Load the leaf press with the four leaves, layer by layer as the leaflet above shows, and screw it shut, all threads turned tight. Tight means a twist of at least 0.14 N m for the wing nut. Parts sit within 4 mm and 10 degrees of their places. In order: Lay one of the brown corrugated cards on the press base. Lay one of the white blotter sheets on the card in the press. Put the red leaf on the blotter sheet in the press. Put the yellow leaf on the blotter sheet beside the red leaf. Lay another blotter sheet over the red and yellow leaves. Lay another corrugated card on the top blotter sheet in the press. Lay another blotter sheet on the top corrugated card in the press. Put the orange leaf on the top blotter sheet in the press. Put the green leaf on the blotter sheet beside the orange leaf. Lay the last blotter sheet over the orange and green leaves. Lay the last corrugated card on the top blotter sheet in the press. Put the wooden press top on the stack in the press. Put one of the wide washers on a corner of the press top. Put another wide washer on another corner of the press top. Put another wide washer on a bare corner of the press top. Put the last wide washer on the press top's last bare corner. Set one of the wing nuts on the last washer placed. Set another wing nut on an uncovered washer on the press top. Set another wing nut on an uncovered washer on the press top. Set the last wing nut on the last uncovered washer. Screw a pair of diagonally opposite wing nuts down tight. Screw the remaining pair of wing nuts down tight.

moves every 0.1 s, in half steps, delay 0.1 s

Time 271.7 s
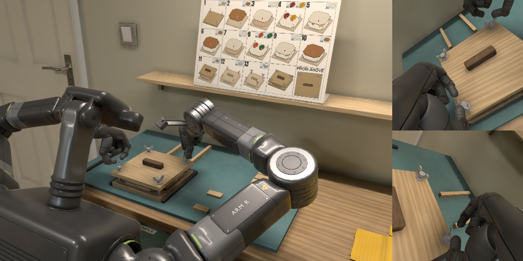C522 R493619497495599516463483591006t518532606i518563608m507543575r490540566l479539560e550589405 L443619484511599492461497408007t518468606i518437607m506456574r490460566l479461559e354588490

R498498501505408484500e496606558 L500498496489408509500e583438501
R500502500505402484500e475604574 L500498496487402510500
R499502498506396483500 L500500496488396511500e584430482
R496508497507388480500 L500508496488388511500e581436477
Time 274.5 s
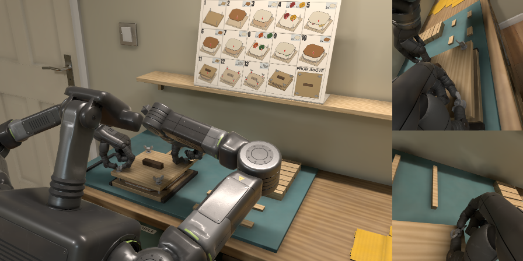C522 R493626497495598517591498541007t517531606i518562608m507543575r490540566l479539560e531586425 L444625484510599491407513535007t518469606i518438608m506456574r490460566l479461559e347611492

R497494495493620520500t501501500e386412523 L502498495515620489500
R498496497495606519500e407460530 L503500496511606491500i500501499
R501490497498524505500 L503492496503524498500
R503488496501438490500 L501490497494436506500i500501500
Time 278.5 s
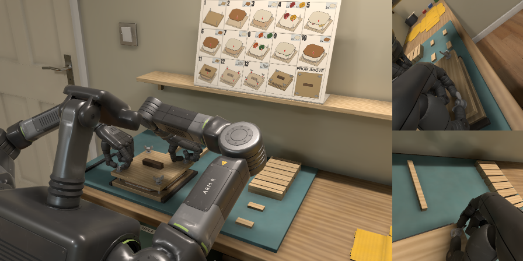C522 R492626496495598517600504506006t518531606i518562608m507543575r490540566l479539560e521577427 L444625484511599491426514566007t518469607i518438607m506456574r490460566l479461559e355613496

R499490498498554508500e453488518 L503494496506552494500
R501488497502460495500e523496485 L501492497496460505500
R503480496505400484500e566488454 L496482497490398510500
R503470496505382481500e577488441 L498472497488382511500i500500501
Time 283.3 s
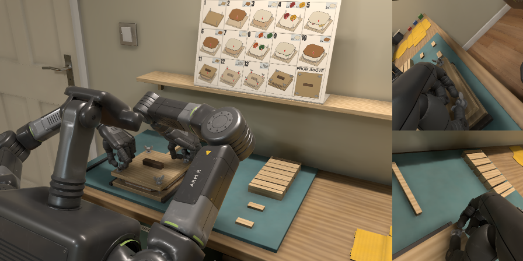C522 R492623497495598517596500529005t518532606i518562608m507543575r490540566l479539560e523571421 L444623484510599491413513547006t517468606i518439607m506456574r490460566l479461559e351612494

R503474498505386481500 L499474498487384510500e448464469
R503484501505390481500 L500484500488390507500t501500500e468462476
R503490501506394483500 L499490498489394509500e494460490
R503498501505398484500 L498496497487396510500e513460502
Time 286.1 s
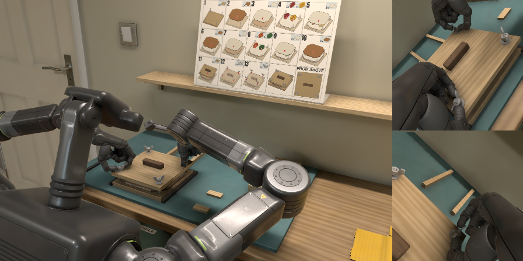C522 R493625497495598517538486591007t517531606i518562608m507543575r490540566l479539560e546596415 L443626484510599491408506462007t517469607i518437608m506456574r490460566l479461559e340600486

R498498497494600517500 L503496498511600491500i500502500e519562526
R495498496494604517500i499500500e421446551 L503498498513602490500i500502499e548570540
R495498496493610520500 L503498498513610490500
R497496495493616520500e388398526 L503498496515616489500
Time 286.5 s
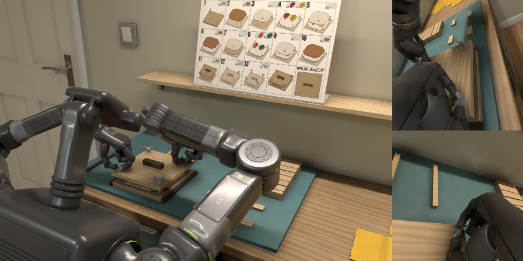C522 R493626497495598517591497541007t518531606i518562608m507543575r490540566l479539560e531588426 L444625484510599491407513535007t517469607i518438608m506456574r490460566l479461559e347612492

R498498497493620520500t501501500e380398519 L504498495515620489500t499500499
R500488496495608516500e399444525 L502496495512606489500
R498492497498526505500e472492511 L503494496503526498500
R503492498501438490500i500499500 L502492499493438508500
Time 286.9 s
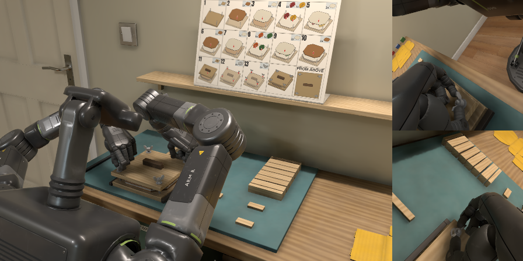C522 R492626497496598517598507482007t518531606i518563608m507543575r490540566l479539560e514574428 L444625484511599491444514582007t517469606i518438608m506456574r490460566l479461559e361614498

R503476496506390483500 L498478497490390510500t500499500i500500499
R503470496505380481500e580492439 L496472497487380510500i500499500
R501472497505384481500t499500500e580504439 L497474499487384510500
R502480499505390481500e580520441 L499480498489390509500
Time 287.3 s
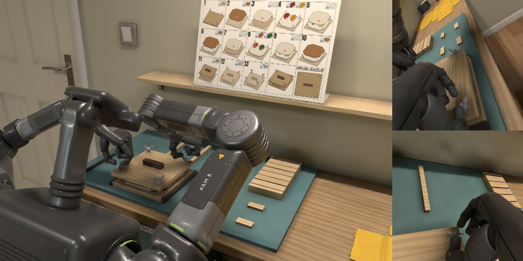C522 R493620497496599517581494559006t518532606i518562608m507543575r490540566l479539560e530572416 L444621484510599491402511515006t517468606i518438607m506456574r490460566l479461559e346609491

R503490501505394484500e578536447 L499488498489394509500
R503494501505396484500e572546453 L499494498489394509500
R500496500505400484500 L500496496489398509500
R500498500506402485500 L500498496489402509500
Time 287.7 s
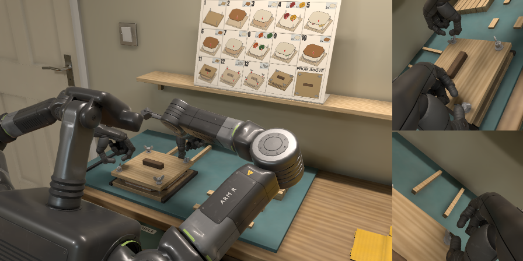C522 R493619497496599516517485597006t517532606i518562608m507543575r490540566l479539560e544580406 L443620484510599491418504443006t517468606i518438607m506456574r490460566l479461559e346600490

R503498501506406485500e541558486 L500498496489406509500
R501498502506410485500 L500498496489408509500e567430508
R498498501504412486500e514564520 L500496496491410508500
R498498501504410486500e502592545 L498496497491408508500
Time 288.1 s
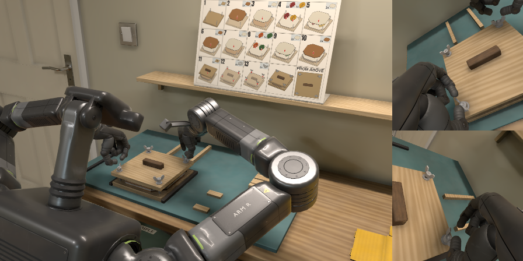C522 R493619498496599516453484587006t517532606i518562608m507543575r490540566l479539560e550592406 L443619483511599491471495404006t517468606i518438607m506456574r490460566l479461559e358587491

R498498501505402484500e480608571 L500498496489404509500e583428492
R499500498506398483500e458586581 L500500496488398511500e582426483
R498510497505392481500 L499506494488390511500e579428474
R496516497505390481500 L500516496487390510500e573438470
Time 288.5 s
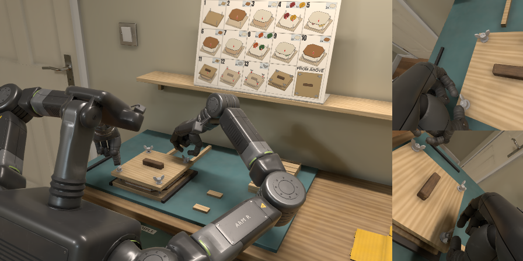C522 R493620498496599517406490533006t517532606i518562608m507543575r490540566l479539560e544608421 L443620483511599491543487411006t517468606i518438607m506456574r490460566l479461559e374572488

R495522498505422488500 L501522497492424507500e548456475
R496524497 L499526498e522484490
R501522497501494497500 L498520497500494500500
hold
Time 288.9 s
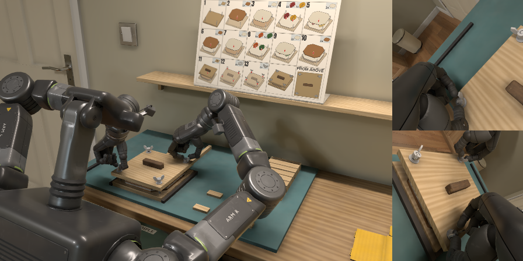C522 R492625498495598517400495499006t517532606i518562608m507543575r490540566l479539560e538610427 L443625483511599491571486431006t517468606i518438607m506456574r490460566l479461559e380567485

L501498497
hold
hold
hold
R502498499497544506500t500505500i501495500 L500498500504548495500t500495500i500505500
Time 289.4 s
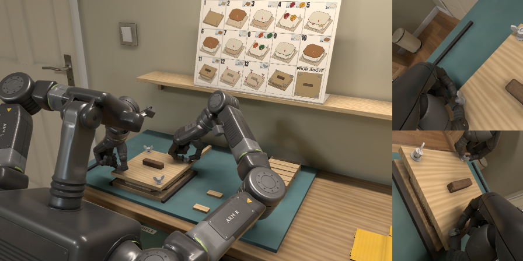C522 R492625498495598517400495499006t517532606i518562608m507543575r490540566l479539560e538610427 L443625482511599492571486431006t517468606i518438607m506456574r490460566l479461559e380567485

R502498499496588514500 L498498501509594492500
R503498496496608518500i500499500 L497498499513614490500i501505500e411542513
R503498496496604518500t500500499i500497498m500500499 L500498500513612490500t500500499i500502499
R503498496496600518500t501505496i501493495m500500497r500500498l500500498 L500498500512610489500t500496497i501506496m500500498r500500498l500500498
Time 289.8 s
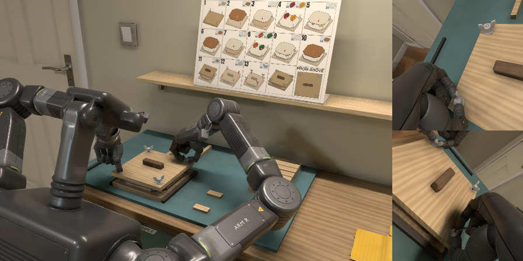C522 R493625498496599516417488554003t517534607i518561609m507543575r490540566l479539560e549611415 L443625483510599491516489402002t517465607i518440609m506456574r490460566l479461559e364575487

R501498497496598518500t502509495i502489493r500500497e523468464 L500498500512606489500t501492495i502510493m500500497r500500497l501500497e402576500
R500498496496596518500m500500497r500500497l501500497e508470482 L500498500513604490500m500500497r500500497
R500496496496594518500t502511495i502490495m500500497r500500497e492486507 L502496499513602490500t501491496i502511494m500500497r500500497l501499497
R500496496496598518500m500500497r500500497l501501498 L502496499512602489500t501494498i502509495m500500497r500500497
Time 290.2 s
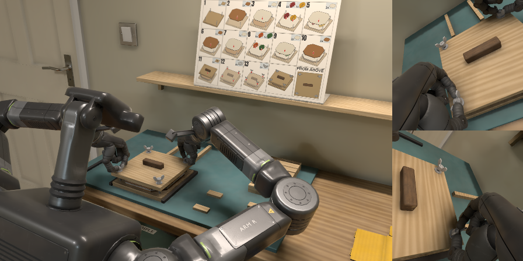C522 R493626497496599516473483595001t517534606i518558607m507543571r490540563l479539557e551606410 L443626483510599491443498418001t518464605i518440608m506456571r490460563l479461557e345590486

R498498497496604518500m500500497r500500497l501500498 L503496501510598490500i502508495m500500497r500500497l500500498
R498498497495608519500m500500497r500500497l500500498e452460553 L504496500511592491500t500497500i501507496m500500497r500500497l500500498
R498498497495610519500e440450557 L503494498511582491500t500496499i502508495m500500497l500500498
R497498495494608517500m500500497r500501497l500500498e428446559 L503494498509570492500t499494498i502509494m500500497r500499497l500499498
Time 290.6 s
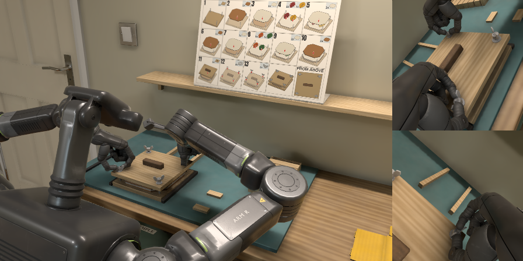C522 R493625497495598517546487588001t516534606i519558607m507544567r490540559l479540554e543598419 L443626484510599491404507472001t519465605i518441609m506456567r491460559l479460554e339600486

R495498496494604517500e424434548 L503496496506558494500t499492497m500500497l500499498
R495498496494594517500m500501497l500501498e424420532 L504496495506550494500t499491496i502510493m500499498
R495498496494582515500 L504496495504540495500i502511493m500499498r499499499l500499499
R495498496495570512500t505512493i501492496r499501499e429438517 L503496494503530496500t498490496i502512493
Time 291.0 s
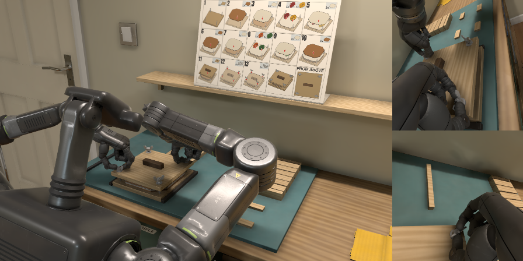C522 R493625497495598518593498537001t514534607i519557607m507544564r490541557l478540552e529585426 L444626484511599491401512512002t521464605i518440609m506456563r491459557l479459551e341603488

R495498496494558510500e436440509 L503496494502516499500r499498499
R497498495496550509500i501491496r500502499l500501499e442452507
R498500497498540508500e457480513 Lt498489495i503512492
R496498497498528505500
